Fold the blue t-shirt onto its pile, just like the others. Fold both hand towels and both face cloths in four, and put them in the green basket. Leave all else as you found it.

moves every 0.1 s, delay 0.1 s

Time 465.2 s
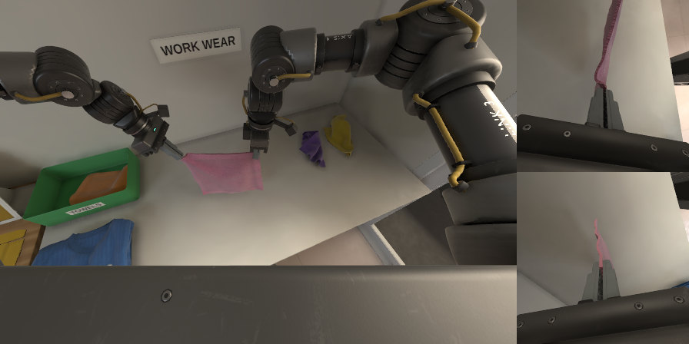C556 R494611338490599500500500400003e559529328 L432611338542591500500500400002e360528295 E500556

hold
hold
hold
hold
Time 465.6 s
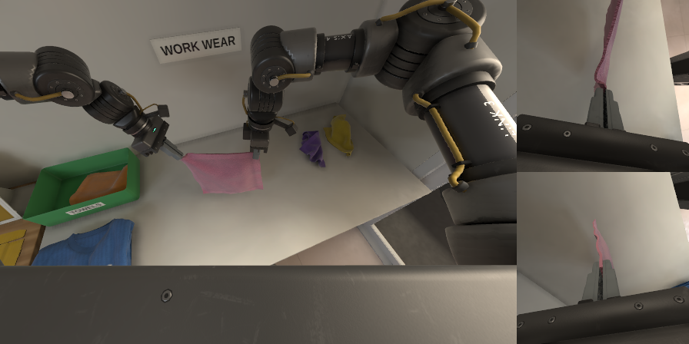C556 R494611338490599500500500400003e559529328 L432611338542591500500500400002e360528295 E500556

hold
hold
hold
hold
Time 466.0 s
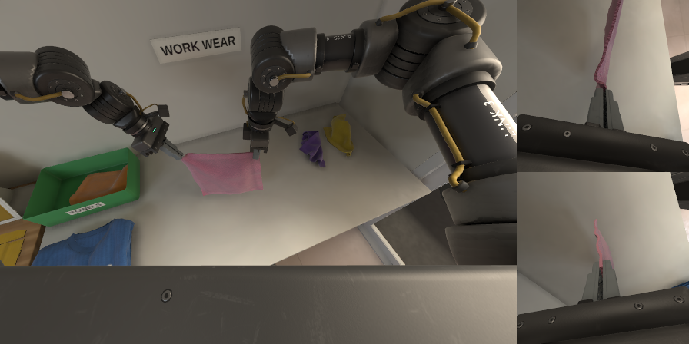C556 R494611338490599500500500400003e559529328 L432611338542591500500500400002e360528295 E500556

hold
R500503497 L499501497
R501506494e502499500 L498504494
R501510492e501495499 L497507491
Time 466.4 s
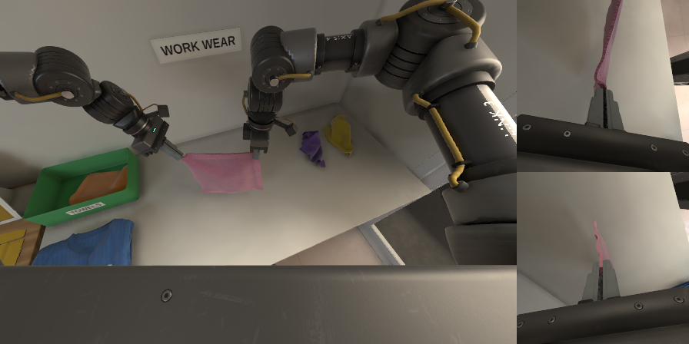C556 R494612337490599500500500400003e559529328 L432611337542591500500500400002e360529294 E500556

R501512492 L497508491
R501513494 L498510495
R501513498 L499511499e501503502
R501513503 L500513503e502503504
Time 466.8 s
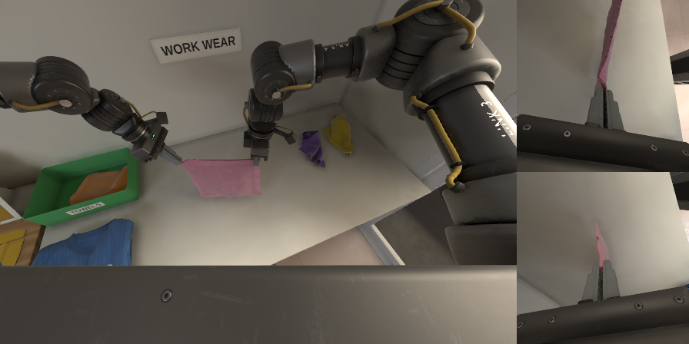C556 R494616334490599500500500400003e559530328 L431615334542591500500500400002e359531294 E500556

R501514506 L500513506
R500514509 L500514509
R500514511 L500515511
R500516514 L500516514
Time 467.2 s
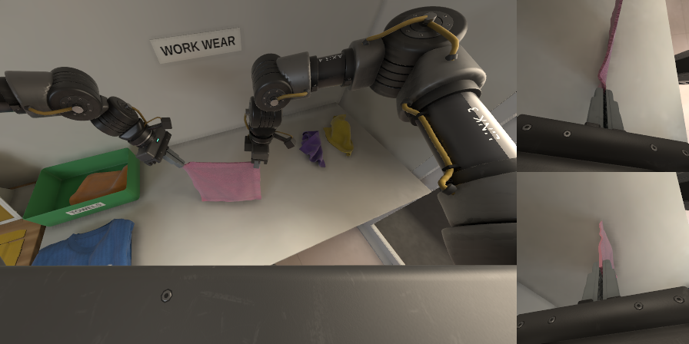C556 R494622337490599500500500400003e558535329 L431621337542591500500500400002e361534297 E500556

R500517517 L500516517
R501517520 L500517520
R501518522 L500518522
R500518522 L500518523
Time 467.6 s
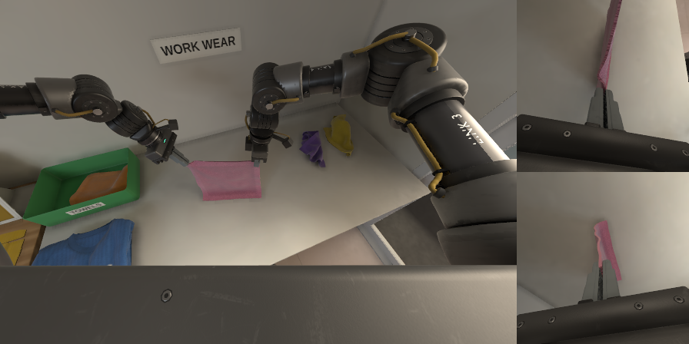C556 R494630345490599500500500400003e556540329 L431628345542591500499500400002e365538303 E500556

R500519521 L500518522
R500518520 L499518520
R500518520 L500518519
R500517519 L500517518
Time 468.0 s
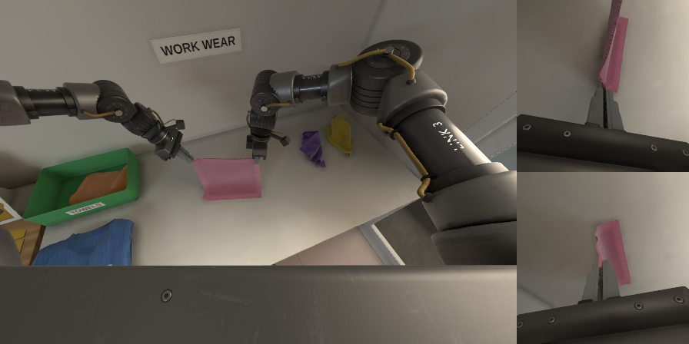C556 R494638354490599500500500400003e552546330 L431636354542591500499500400002e371543308 E500556

R501517518 L500517518
R500518518 L500517519
R500518519 L500518519
R500518518 L500518518
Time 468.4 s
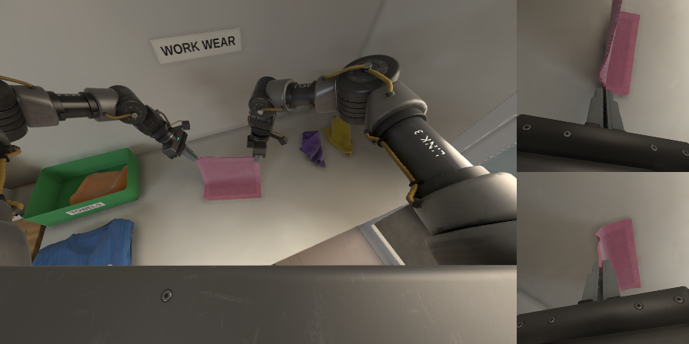C556 R494645362490599500500500400003e547552329 L431643362542591500500500400002e377548313 E500556

R500517518 L500518518
R500518518 L500518518
R501517518 L500517518
R500515514 L500514514
